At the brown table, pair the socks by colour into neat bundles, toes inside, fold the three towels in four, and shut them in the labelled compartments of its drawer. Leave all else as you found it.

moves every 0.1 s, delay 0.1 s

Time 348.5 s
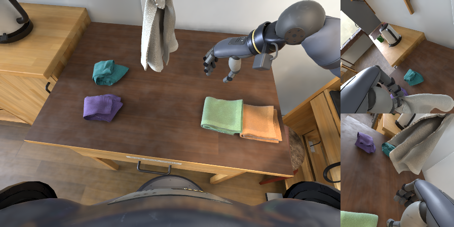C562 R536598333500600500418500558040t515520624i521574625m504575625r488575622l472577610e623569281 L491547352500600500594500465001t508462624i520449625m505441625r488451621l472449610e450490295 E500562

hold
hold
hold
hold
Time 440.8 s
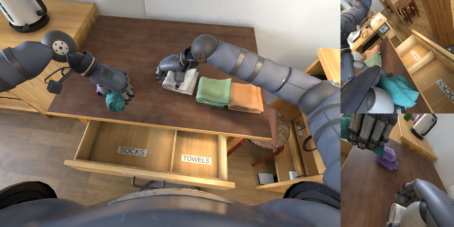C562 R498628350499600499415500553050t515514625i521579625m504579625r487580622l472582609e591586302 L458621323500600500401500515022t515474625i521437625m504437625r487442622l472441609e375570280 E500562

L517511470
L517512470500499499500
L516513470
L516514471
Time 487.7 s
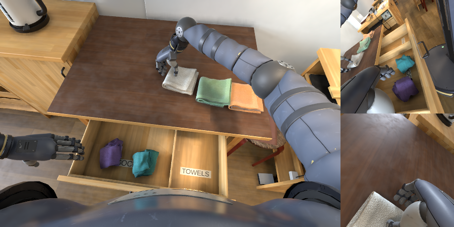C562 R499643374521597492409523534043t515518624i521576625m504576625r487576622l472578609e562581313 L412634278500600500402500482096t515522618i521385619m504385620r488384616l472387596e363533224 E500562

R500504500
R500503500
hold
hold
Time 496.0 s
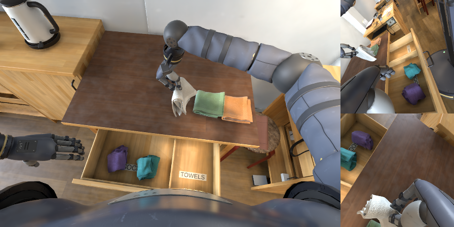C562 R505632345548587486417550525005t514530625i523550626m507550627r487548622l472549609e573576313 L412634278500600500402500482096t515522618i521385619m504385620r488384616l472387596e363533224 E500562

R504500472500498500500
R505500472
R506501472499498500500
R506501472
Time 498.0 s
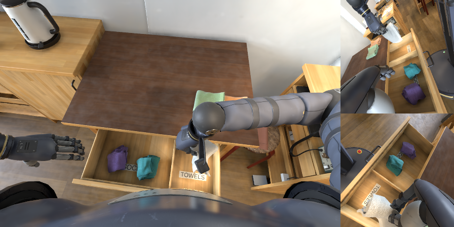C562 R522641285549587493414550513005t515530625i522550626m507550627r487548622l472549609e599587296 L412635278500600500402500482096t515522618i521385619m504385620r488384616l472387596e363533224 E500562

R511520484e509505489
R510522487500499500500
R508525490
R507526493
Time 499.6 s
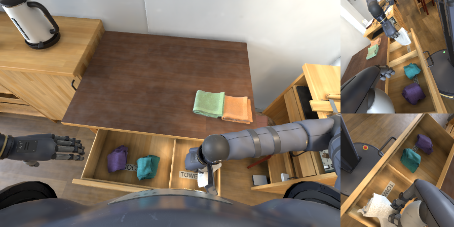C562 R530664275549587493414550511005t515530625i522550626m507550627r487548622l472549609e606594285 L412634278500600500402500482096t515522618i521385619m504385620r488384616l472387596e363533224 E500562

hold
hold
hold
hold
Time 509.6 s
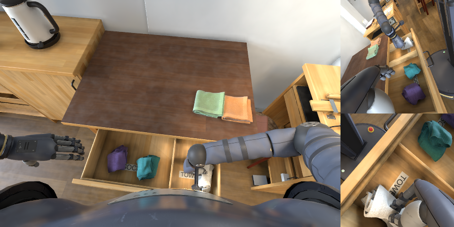C562 R534692277564576491424565510005t515530625i522550626m507550627r487548622l472549609e593606284 L412634278500600500402500482096t515522618i521385619m504385620r488384616l472387596e363533224 E500562

R499504500500500501500
R497504500
R496506501500500501500
R495508501501500502500
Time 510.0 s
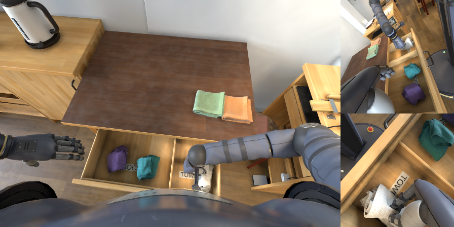C562 R533695277563577491424564510005t515530625i522550626m507550627r487548622l472549609e593606283 L412634278500600500402500482096t515522618i521385619m504385620r488384616l472387596e363533224 E500562

R493508501501500503500
R493507501500500503500
R492506501500500504500
R492506501501500505500e498500500
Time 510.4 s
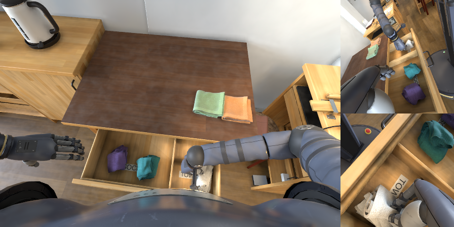C562 R530698278560579492421561510005t515530625i522550626m507550627r487548622l472549609e591608283 L412634278500600500402500482096t515522618i521385619m504385620r488384616l472387596e363533224 E500562

R491506501501500505500
R491505501501500505500
R492505501501500505500
R493505501501500506500
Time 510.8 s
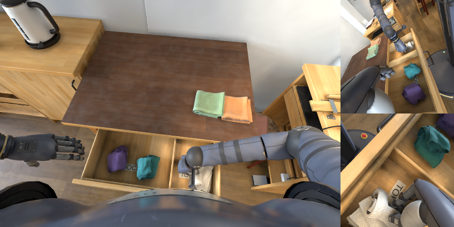C562 R526701278554584493417554511005t515530625i522550626m507550627r487548622l472549609e590609282 L412635278500600500402500482096t515522618i521385619m504385620r488384616l472387596e363533224 E500562

R493505500500500506500
R494504500500500505500
R495503501501500504500
R497502501
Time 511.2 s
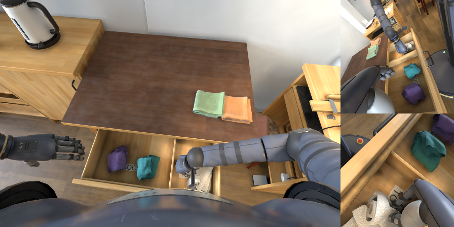C562 R522703279547588493413547511005t515531625i523551626m507550627r487548622l472549609e590610281 L412634278500600500402500482096t515522618i521385619m504385620r488384616l472387596e363533224 E500562

R498501500500500501500
R499501500500500501500
hold
R501500500
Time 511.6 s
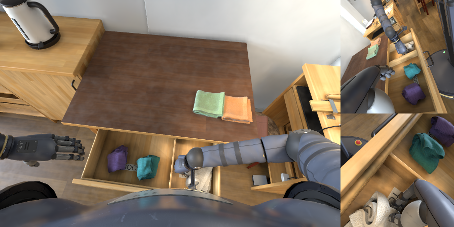C562 R521704279545589494412545512005t515531625i523551626m507550627r487548622l472549609e590610281 L412634278500600500402500482096t515522618i521385619m504385620r488384616l472387596e363533224 E500562

hold
Rt505539483
R501500500501500504500t503529489i497489495m498493495r500506501l498506501
R503500500501500509500t501506497i499508500m497512499r499516501l497516502
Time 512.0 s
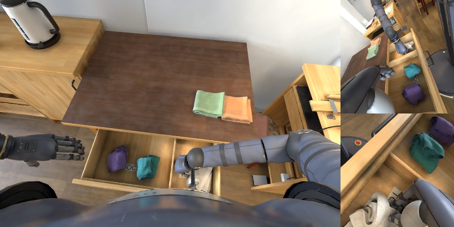C562 R521704279544589494411545512005t515531625i522551626m507551627r487548622l472549610e591610281 L412634278500600500402500482096t515522618i521385619m504385620r488384616l472387596e363533224 E500562

R503500499501500513500t501486500i500522500m498526500r500525501l500527500
R503499499502500514500t501480500i500524498m499524498r500524500l502524499
R504499499502500513500t501480500i499519498r501514498
R504500500502500513500t500489499i499508499r501507498l501506499
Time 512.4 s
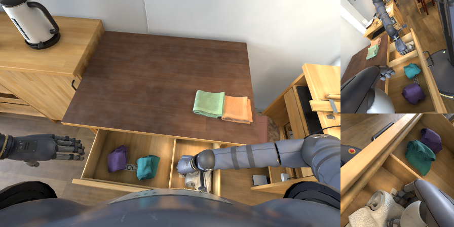C562 R522704279527596496405527513042t515518625i522575626m504576626r487575623l472577610e598608276 L412634278500600500402500482096t515522618i521385619m504385620r488384616l472387596e363533224 E500562

R503500500501500512500t500499500i500501500
R503500499501500510500
R503499500501500508500t500503500
R503499500501500507500t500503500
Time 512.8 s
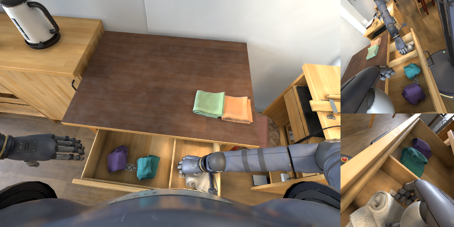C562 R523703279509600499401509513049t515514624i521579625m504579625r488579621l472580609e605605272 L412634278500600500402500482096t515522618i521385619m504385620r488384616l472387596e363533224 E500562

R502500500501500505500
R501500499500500503500
R501500499
hold
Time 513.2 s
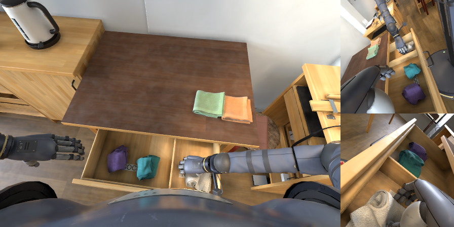C562 R523703279504600499401504513048t515516624i521579625m504579625r488579621l472581609e607604271 L412634278500600500402500482096t515522618i521385619m504385620r488384616l472387596e363533224 E500562

hold
hold
Rt500499500
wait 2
R501498500t501499500
R501494500
R501491499
R501488499
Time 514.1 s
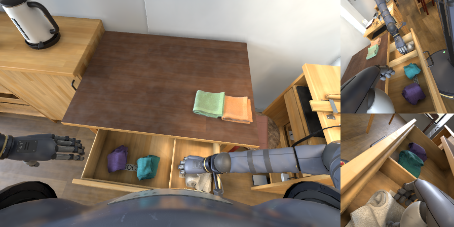C562 R524702278504600499401504513048t515516624i521579625m504579625r488579621l472581609e608603271 L412634278500600500402500482096t515522618i521385619m504385620r488384616l472387596e363533224 E500562

R500487499
R500487499
R500487498
R499487497500500499500
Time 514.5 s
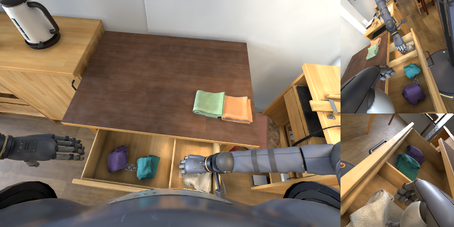C562 R524697278504600499401504513048t515515624i521579625m504579625r488579621l472581609e610601270 L412634278500600500402500482096t515522618i521385619m504385620r488384616l472387596e363533224 E500562

R498488497500500497500
R497489496499500496500
R497489496499500495500
R498491497500500495500
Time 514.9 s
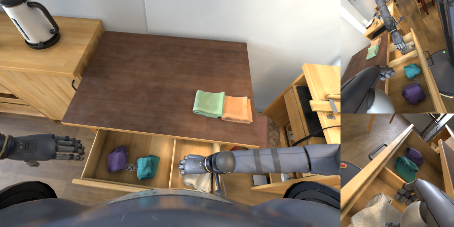C562 R523691276508600498401509513048t515515624i521579625m504579625r488579621l472581609e611600270 L412634278500600500402500482096t515522618i521385619m504385620r488384616l472387596e363533224 E500562

R498493498500500496500
R499495498
R500498499499500499500
R500500499
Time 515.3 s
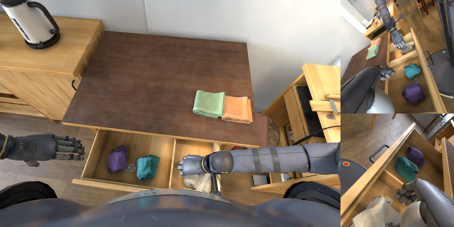C562 R523688275513599498402513513048t515515624i521579625m504579625r488579621l472581609e611600271 L412634278500600500402500482096t515522618i521385619m504385620r488384616l472387596e363533224 E500562

hold
hold
R499501499t500504500i500496500m500496500r500496500l500497500
R498502497t500512500i500488500m500489500r500488500l500489500
R498502496500500499500m500489500l500489500
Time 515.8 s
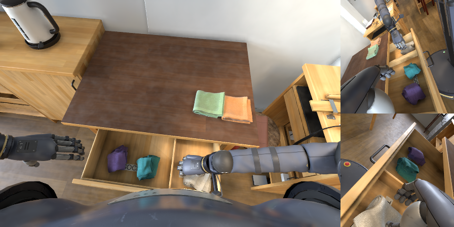C562 R522688275514599498402514513044t516517624i521576625m504576625r488577621l472578610e610601271 L412634278500600500402500482096t515522618i521385619m504385620r488384616l472387596e363533224 E500562

R498503495t500511500i500488500m500488500r500488500l500489500
R497503494500500499500t500502499i500499500m500499500r500495500l500495500
R497503494t501513496i499493498m500497499r500495500l501495500
R497503494500500499500t499503500i500497500m500497500
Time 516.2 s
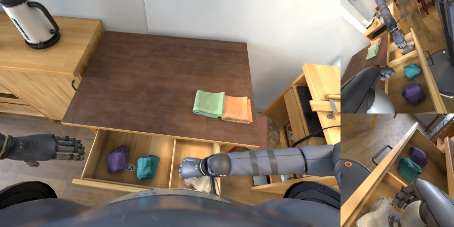C562 R521689273515599498402515513021t516529624i521564625m504565625r488564621l472566610e609602270 L412634278500600500402500482096t515522618i521385619m504385620r488384616l472387596e363533224 E500562

R498504494t499500501
R498503495500500499500i500502501m500501501
R498502496t501511497i500494498m500497499
R498502497t500501500i500499500m500499500
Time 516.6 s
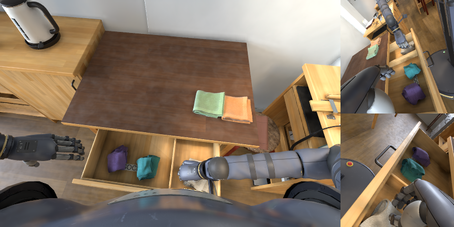C562 R520691270516599498402517513016t515531624i521562625m504563625r488562621l473563610e608604269 L412634278500600500402500482096t515522618i521385619m504385620r488384616l472387596e363533224 E500562

R499502498t501505498i500497499m500498499
R500502499500500499500t499495502i500503501m500501501
R500503499i500502501m500500501
R501506500500500500500e498501502
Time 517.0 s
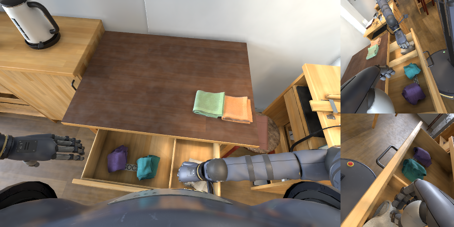C562 R520692269517598497402517513009t515536623i521559624m504561625r488562621l473563610e607605268 L412634278500600500402500482096t515522618i521385619m504385620r488384616l472387596e363533224 E500562

R502508500e499500502
R503508500
R503508499
R503508499
